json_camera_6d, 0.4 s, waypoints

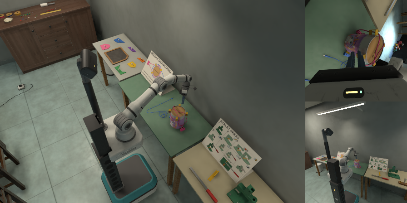R 275 9 2007, -14 97 21, -21 17 -96, 8. Base. Camera 1718, -2 -65 -76
{"arm": {"position": [0.275, 0.009, 2.007], "rotation": [0.967, 0.180, -0.180, -0.211, 0.175, -0.962], "gripper": 0.008}, "base": [0.000, 0.000, 0.000]}

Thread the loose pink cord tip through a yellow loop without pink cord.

{"arm": {"position": [0.274, 0.041, 2.006], "rotation": [0.969, 0.170, -0.177, -0.199, 0.116, -0.973], "gripper": 0.009}, "base": [0.000, 0.000, 0.000]}
